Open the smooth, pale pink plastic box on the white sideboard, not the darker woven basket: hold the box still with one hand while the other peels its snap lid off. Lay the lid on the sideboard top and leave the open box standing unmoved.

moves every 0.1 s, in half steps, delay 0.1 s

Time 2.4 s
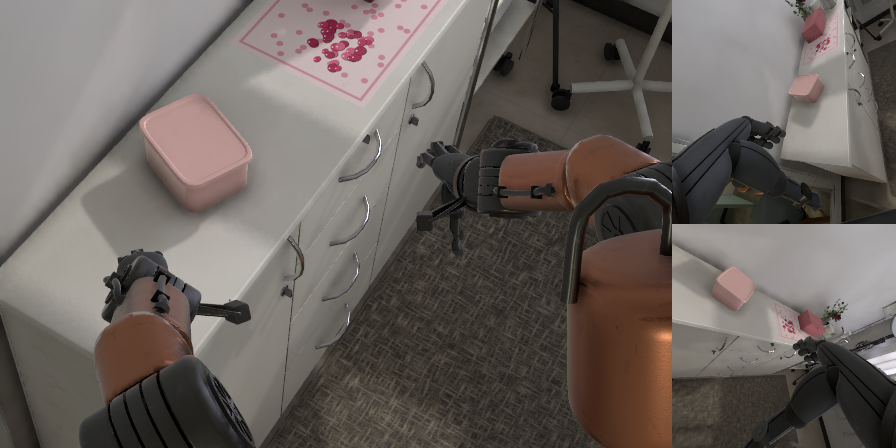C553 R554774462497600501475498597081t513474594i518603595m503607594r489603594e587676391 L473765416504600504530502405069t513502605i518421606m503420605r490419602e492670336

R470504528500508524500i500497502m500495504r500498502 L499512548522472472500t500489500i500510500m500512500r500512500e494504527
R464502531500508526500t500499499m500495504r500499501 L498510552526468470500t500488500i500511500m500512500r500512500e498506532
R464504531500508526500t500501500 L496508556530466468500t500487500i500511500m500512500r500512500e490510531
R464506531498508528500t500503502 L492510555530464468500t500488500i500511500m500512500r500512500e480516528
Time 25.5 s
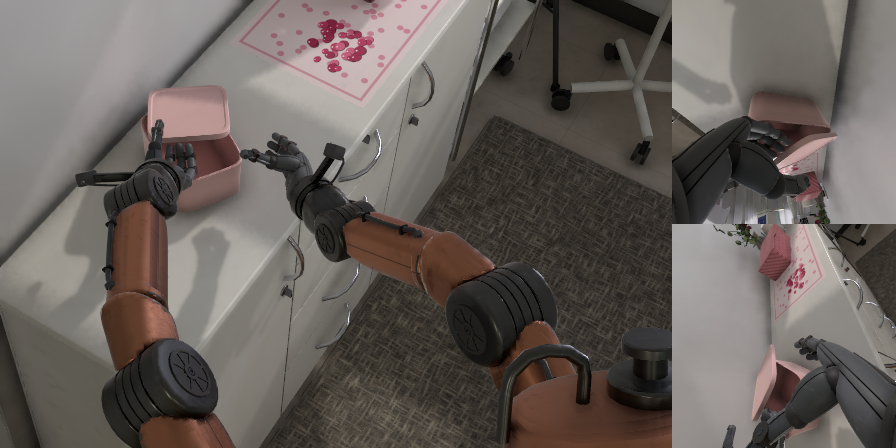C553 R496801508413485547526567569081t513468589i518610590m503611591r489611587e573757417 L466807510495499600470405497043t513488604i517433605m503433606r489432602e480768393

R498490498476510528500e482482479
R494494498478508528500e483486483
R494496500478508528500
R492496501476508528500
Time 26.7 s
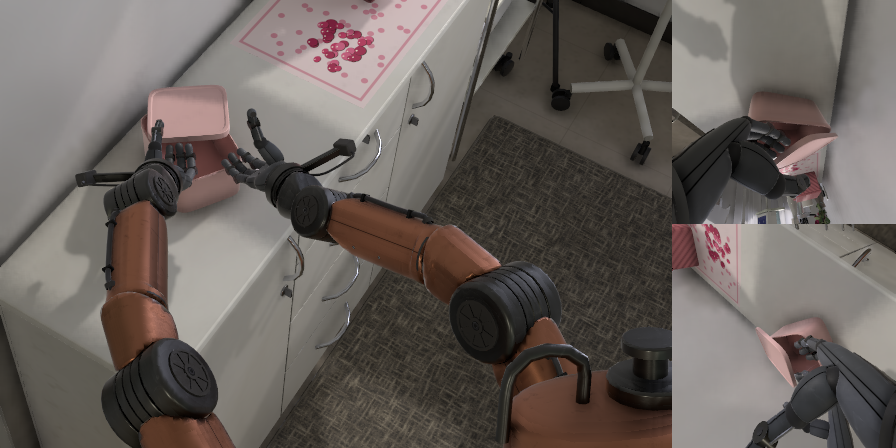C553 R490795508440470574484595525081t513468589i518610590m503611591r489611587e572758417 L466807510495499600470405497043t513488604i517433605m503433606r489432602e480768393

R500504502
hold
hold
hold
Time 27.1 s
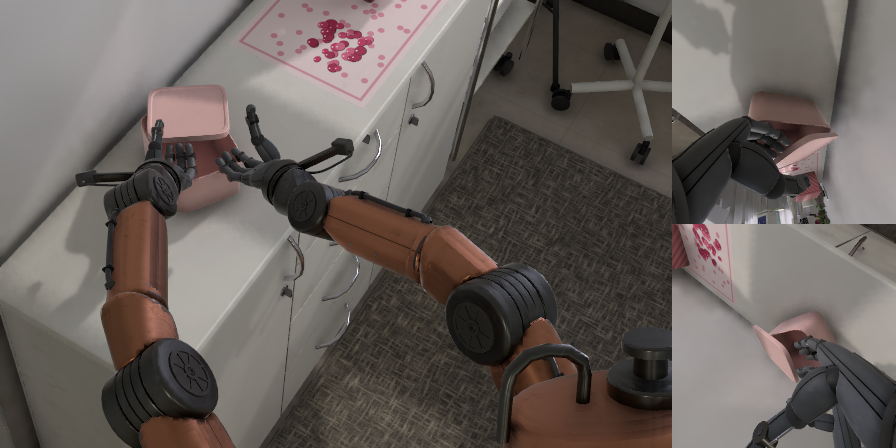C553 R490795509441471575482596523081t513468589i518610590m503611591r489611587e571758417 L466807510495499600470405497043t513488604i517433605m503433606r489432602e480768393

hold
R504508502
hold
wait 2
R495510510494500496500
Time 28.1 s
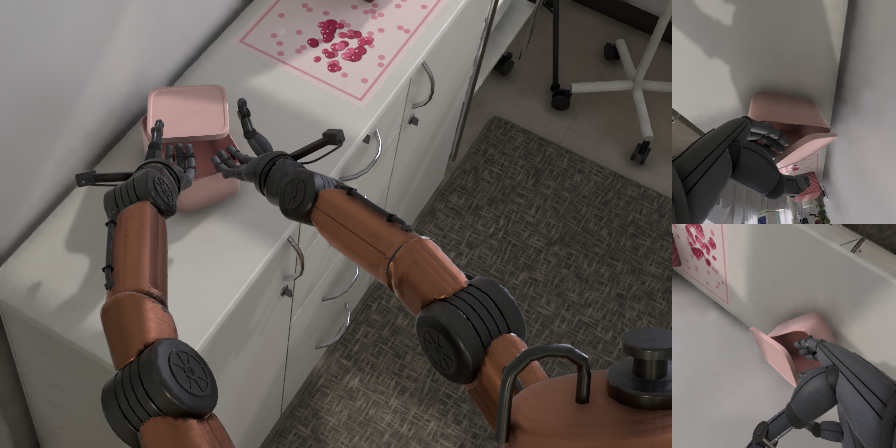C553 R486797512440477577486597518081t513468589i518610590m503611591r489611587e561765413 L466807510495499600470405497043t513488604i517433605m503433606r489432602e480768393

R491508509506500504500
R497514508508500505500
R498512506511500509500
R498512504511498509500
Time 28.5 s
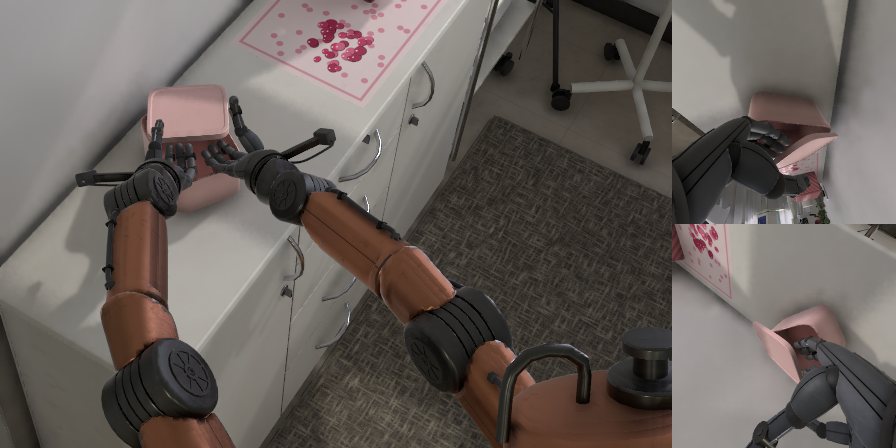C553 R484797514441471575482596523081t513468589i518610590m503611591r489611587e561769415 L466807510495499600470405497043t513488604i517433605m503433606r489432602e480768393

R500506504509498507500
R502502504
R502498504502500502500
R502496502
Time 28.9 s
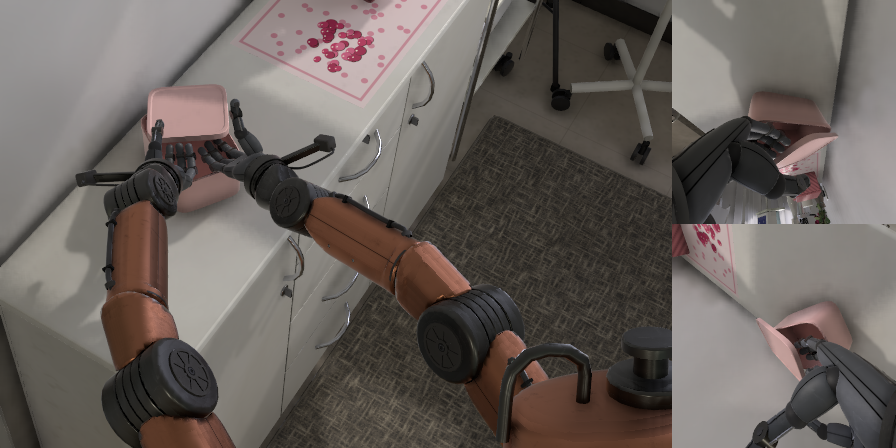C553 R484797514442464574478593528081t513468589i518610590m503611591r489611587e565772418 L466807510495499600470405497043t513488604i517433605m503433606r489432602e480768393

R502496502
R502496504 L500504504
R502496504 L502506502
R502498502 L502506500e483486481
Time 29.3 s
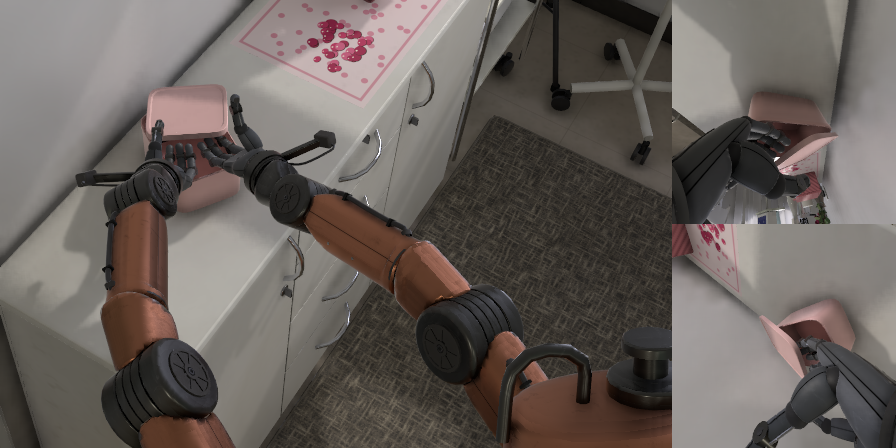C553 R484795514443464573478593528081t513468589i518610590m503611591r489611587e565772418 L466807510495499600470405497043t513488604i517433605m503433606r489432602e479767393

R502498502 L500506500e485484481
R504500502
L500504504
hold
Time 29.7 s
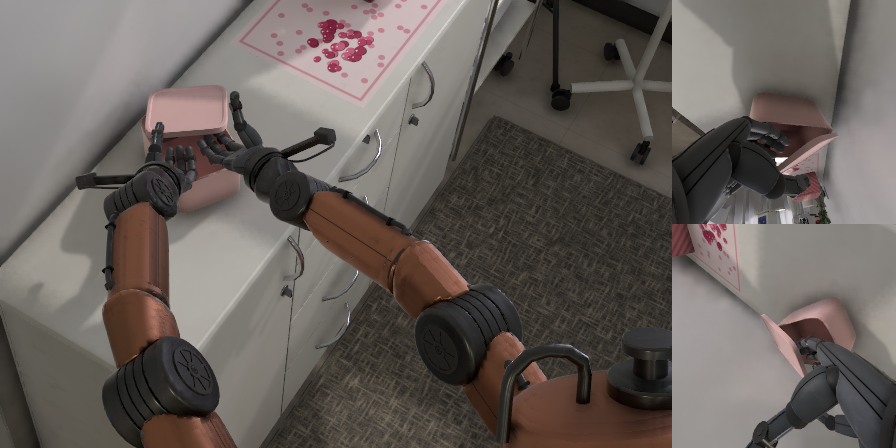C553 R484794514443464573478593528081t513468589i518610590m503611591r489611587e564771418 L466807509495499600470405497043t513488604i517433605m503433606r489432602e480766393

R502506502
hold
hold
L505504510499494510500
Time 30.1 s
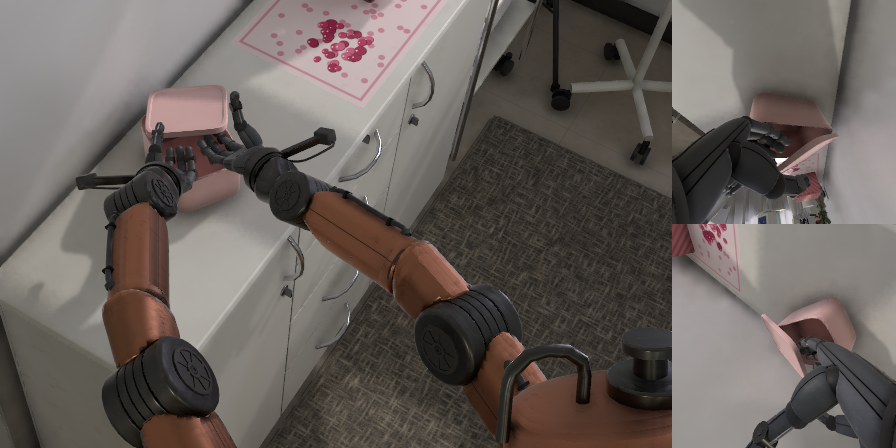C553 R484794515443464574478593528081t513468589i518610590m503611591r489611587e564771418 L466808509495499600470405497043t513488604i517433605m503433606r489432602e480766393

L507504514497488520500
L509500519496486522500e539464509
L506500522493486521500e547472515
L506502522493486519500
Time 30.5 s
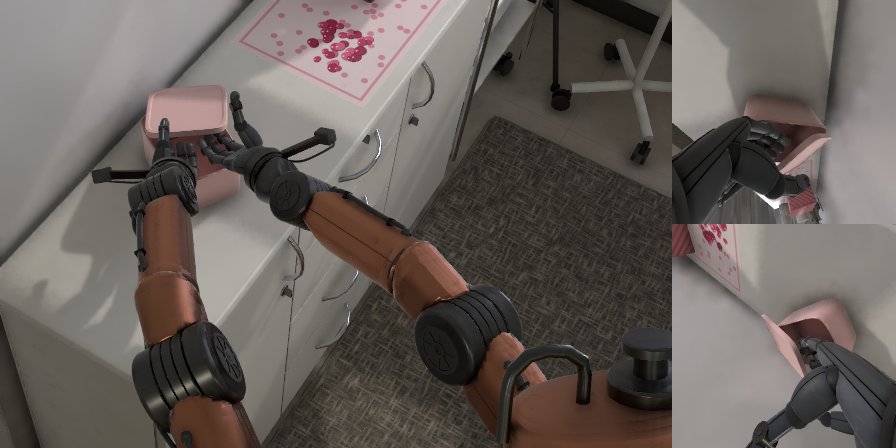C553 R484794515443464574478593528081t513468589i518610590m503611591r489611587e564771418 L467807512488499599483401497043t513488604i517433605m503433606r489432602e487762396

L504504522495488514500
L500504524497490508500
L500506526496490502500
L498508524
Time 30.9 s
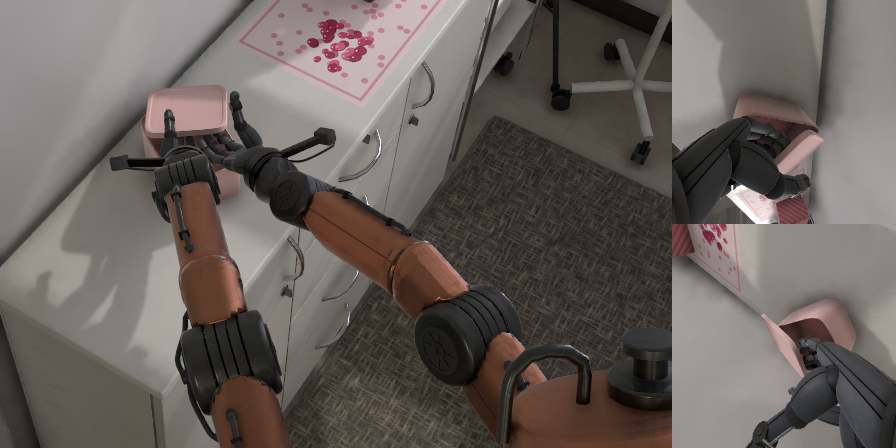C553 R484794514443464573478593528081t513468589i518610590m503611591r489611587e564771418 L467807515479501598492400499043t513488604i517433605m503433606r489432602e498763402

L498508524
L496508522e492518503
L499506520e494510500
hold
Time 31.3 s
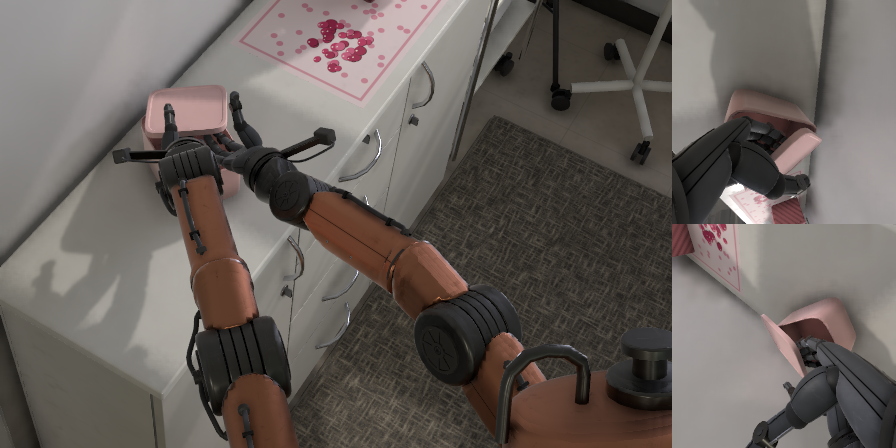C553 R484794515443464574478593528081t513468589i518610590m503611591r489611587e564771418 L466808519478502597492400500043t513488604i517433605m503433606r489432602e501771405

L499504510
hold
hold
hold
hold
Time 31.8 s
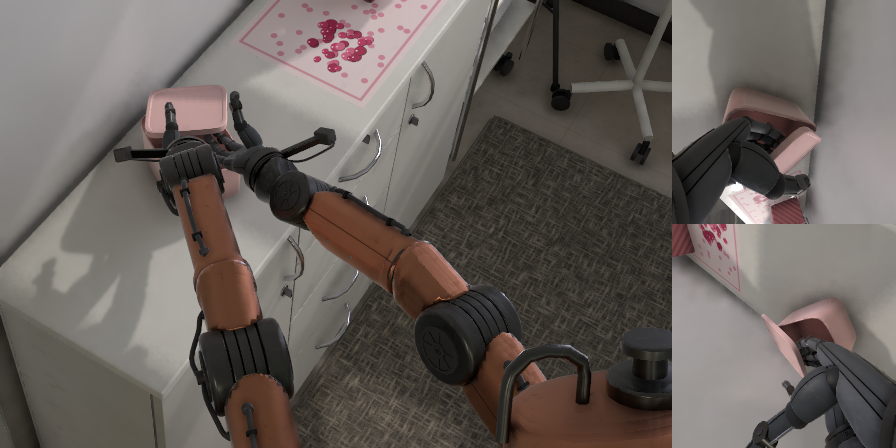C553 R484794515443464573478593528081t513468589i518610590m503611591r489611587e564771418 L467808519478502597492400500043t513488604i517433605m503433606r489432602e502773406

L499502508
L497502508
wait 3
L499506508t500498500i500502500m500501500r501503500
Lt500493500i500504500m500503500r501506500
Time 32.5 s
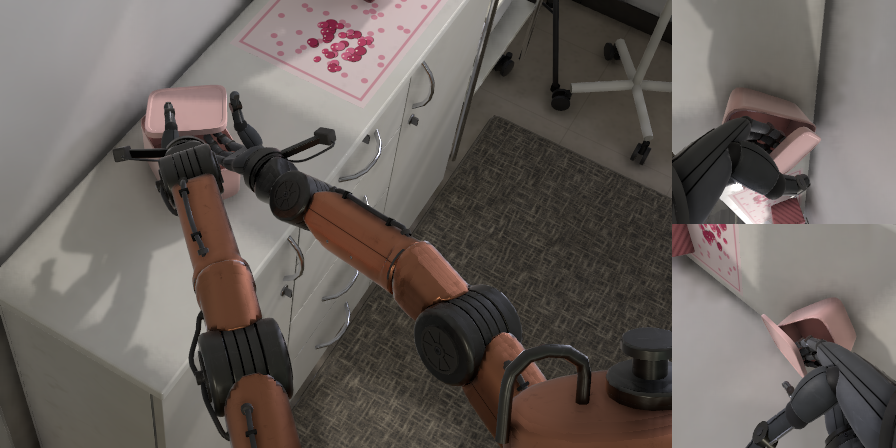C553 R484794515443464573478593528081t513468589i518610590m503611591r489611587e564771418 L466808519478502597492400500043t513488604i517433605m503433606r489432602e502773405

L499506510t500496501i500505500m500505500r500505500
L499508510t500498500i500502500m500502500r500506500
L499510508t500494499i500504499m500503499
L499508508t500496500i500505500m500506500r500505500e489482493
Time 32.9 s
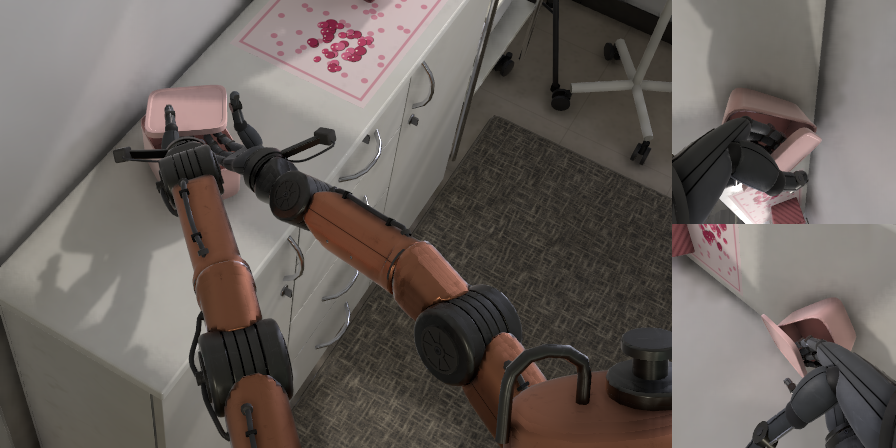C553 R484794515443464574478593528081t513468589i518610590m503611591r489611587e564771417 L466809519478502597492400500034t513484605i517437605m503437606r490439602e502774406

L499506508m500505500
L501508510t500498500i500504500m500505500r500505500
L499508510t500496500i500505500m500505500r500504500
L499508508t500496500i500505500m500505500r500505500
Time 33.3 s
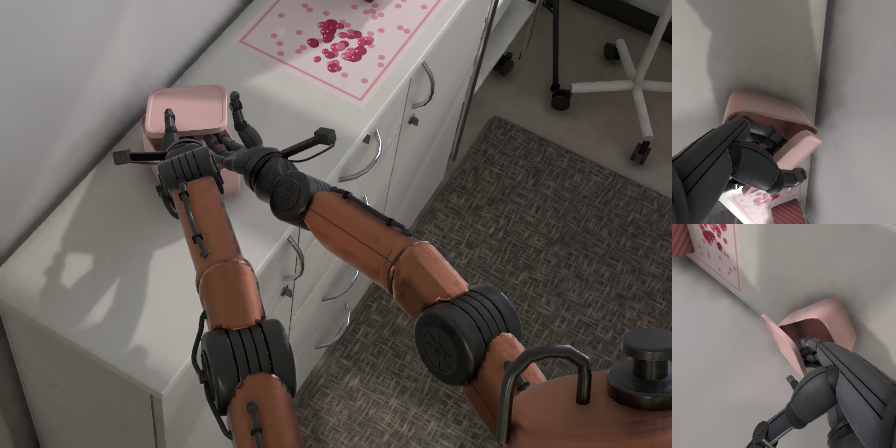C553 R484794515443464573478593528081t513468589i518610590m503611591r489611587e564771417 L466810519478502597492400500024t513479604i517443605m503443605r490444602e502774406

R504508502 L499508508t500496500i500505500m500505500r500504500
R506510500 L501506510t500496500i500505500m500505500r500505500
R510512499 L501508510t500496500i500505500m500505500
R514512497 Lt500496500i500505500m500505500r500505500
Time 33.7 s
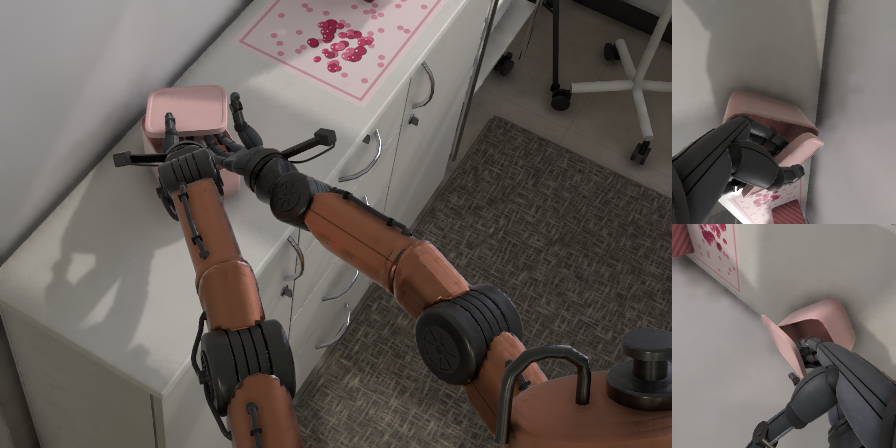C553 R484794514443464573478593529081t513468589i518610590m503611591r489611587e565771418 L466811519478502597492400500015t513475604i517448605m503448605r490449602e502774406

R518510495 L499506508t500496500i500505500m500505500r500505500
R520508493 L499506508t500496500i500505500m500505500r500505500
R525504490 Lt500496500i500506500m500506500r500505500
R529502488 Lt500495500
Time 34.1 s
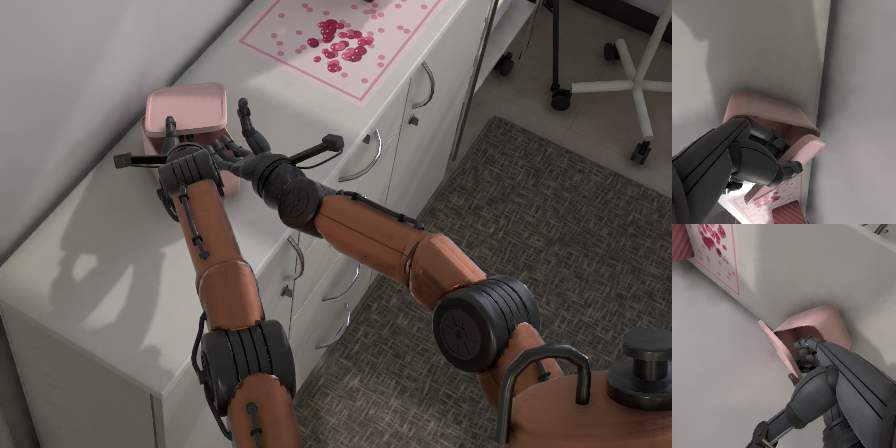C553 R487795513443464574478593528081t513468589i518610590m503611591r489611587e570767420 L466811519478502597492400500004t513471604i517454606m503454606r490455602e502774406

R535500487 Lt500497499i500502499m500501499r500505500
R543500487 Lt500493497i500504498m500501498
R549498486 Lt501488495i500506497m500502498
R553496488 L499502508i500504497
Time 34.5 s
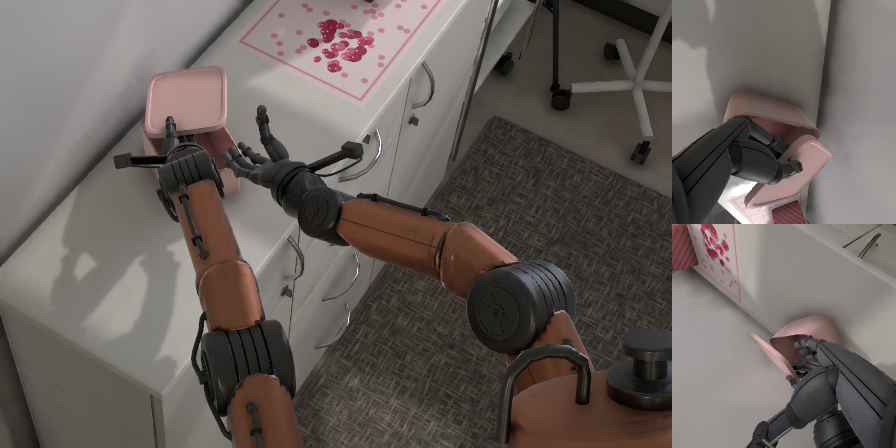C553 R495794509443464574478593528081t513468589i518610590m503611591r489611587e582758422 L466811519478502597492400500001t513471605i518458605m503457605r489459603e502774406

R556494492 L498498506i499503498r501503499
R556494494 L500492504
R554494496 L502486500i499506497
R552496498 L504482496t500491497r500501499
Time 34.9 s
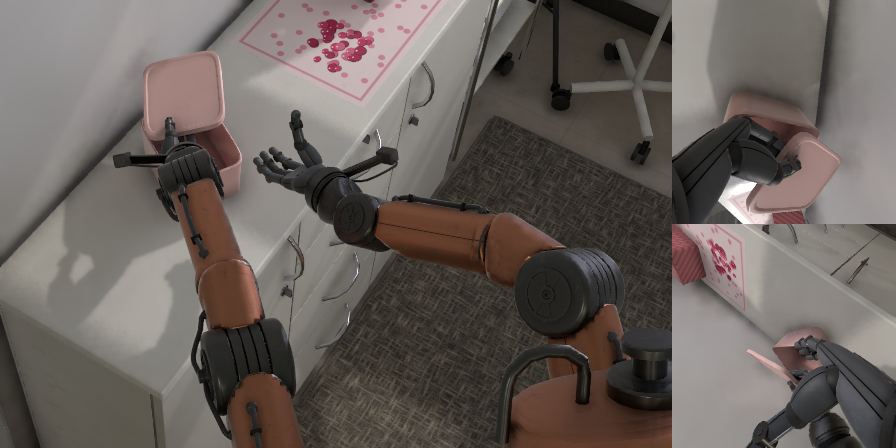C553 R506792507443464574478593528081t513468589i518610590m503611591r489611587e592754423 L466810519478501597492400500000t514468604i517455606m503457605r490460603e502772406

R548496501 L505478490e492434478
R544496505 L505474486e494430474
R536496505 L505474482e490432471
R526500504 L505480484e488442471
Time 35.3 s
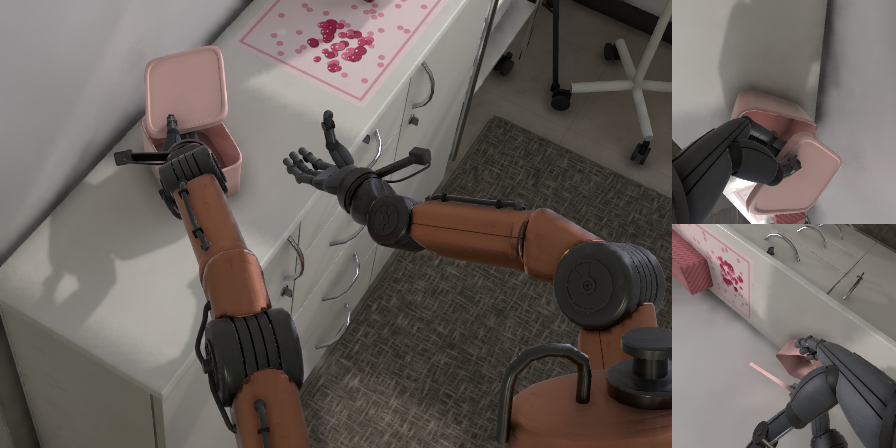C553 R516790506443464574478593528081t513468589i518610590m503611591r489611587e601750423 L467805515478501597492400500000t514468604i517455605m503457605r489460602e504762403

R514502503 L504490494e486462479
L500498502
hold
hold
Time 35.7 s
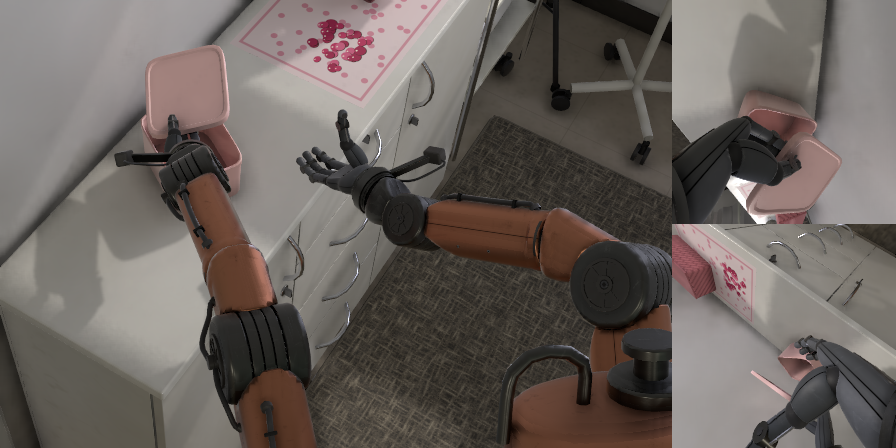C553 R520790506443464573478593528081t513468589i518610590m503611591r489611587e604749422 L468801512478501597492400500000t514468604i517455605m503457605r489460602e505757401

hold
hold
R500502506 Lt499491497m501502498
hold
hold
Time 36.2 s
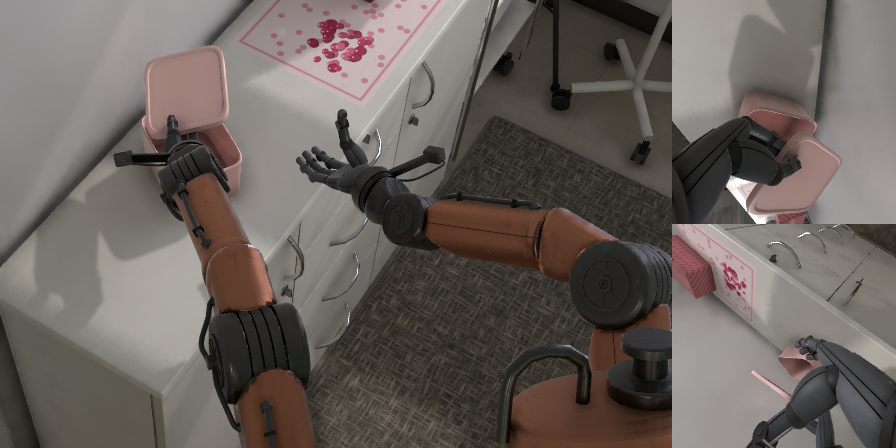C553 R519789506443464574478593529081t513468589i518610590m503611591r489611587e604749422 L468802512478502597492400500000t513468604i517455605m504457604r489460602e505757401

hold
R520502499 L509506485498496500500
R544498495 L517508461498492502500
R568492493 L528506440498486504500
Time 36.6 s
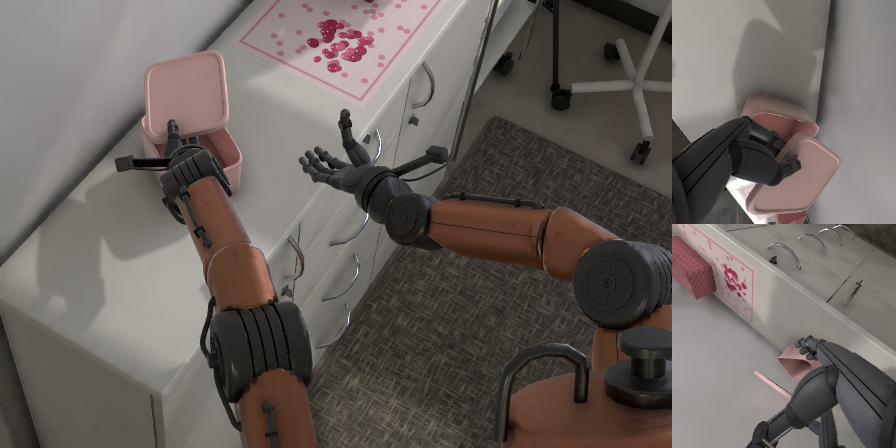C553 R522789506443464574478593528081t513468589i518610590m503611591r489611587e606749422 L469802509476502597493400500000t513468604i517456605m504457604r489460602e506754400

R576492491e544462475 L531510430496482506500
R581492490e548460470 L532512421496480506500
R585490488e552464466 L532512417496480506500
R585490488 L532514417496480506500e524442450
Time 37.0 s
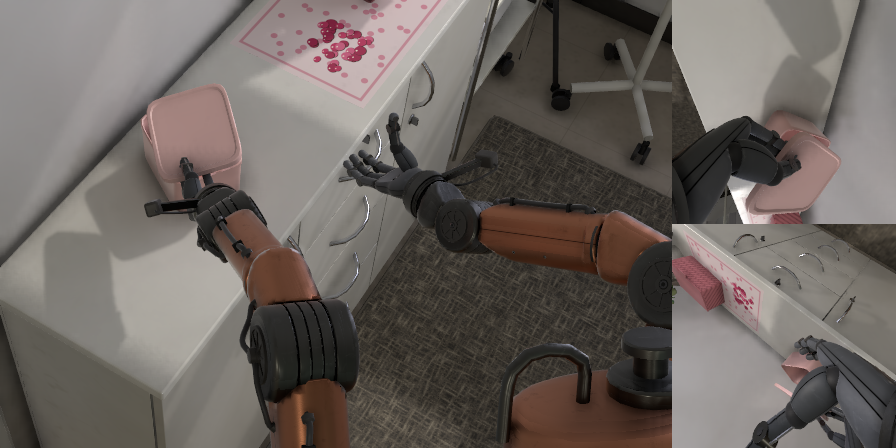C553 R539786503443464574478593529081t513468589i518610590m503611591r489611587e619744419 L474803492464502593497400501000t513468604i517456605m504457604r489460602e516740393

R585492490 L532516419494480506500e519448453
R581492490 L528518420495478508500e527458458
R578492490 L533522423495476508500e540470467
R566494493e546484467 L533526431495472508500e557486478
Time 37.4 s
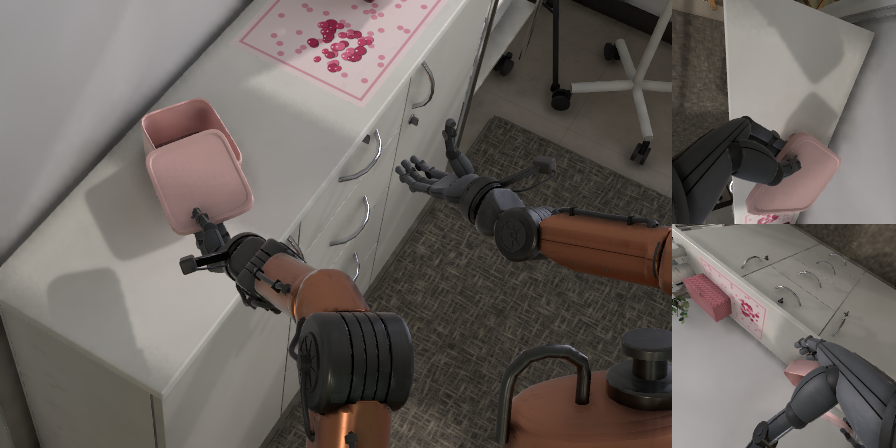C553 R558783499443464574478593528081t513468589i518610590m503611591r489611587e637741410 L481807471448501585503400503000t513468604i517456605m504457604r489460602e532730384

R554496496 L531530436495468510500
R532502500 L532532440495468510500m500502500r501502499
L530532440497466512500
L526538444497466512500
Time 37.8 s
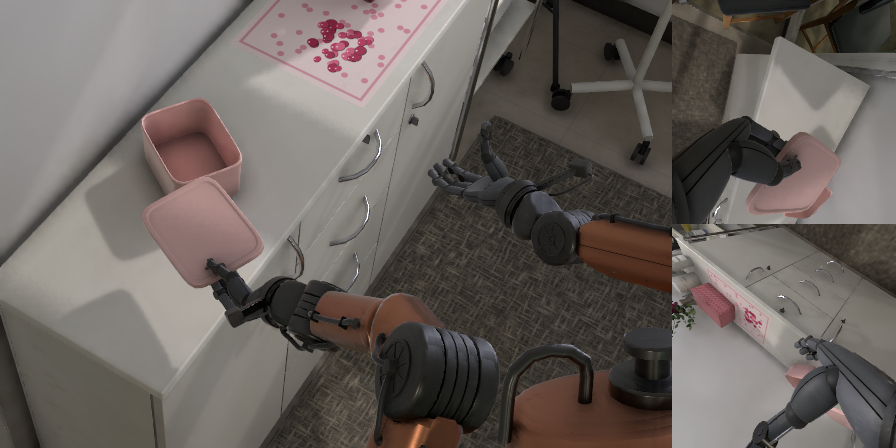C553 R566782498443464574478593528081t513468589i518610590m503611591r489611587e644742408 L486812457432499574509401507000t513468604i517456605m504457604r490460602e548733383

L524546450495468510500
L516556469496480506500e531534514
L507566489
L504566502
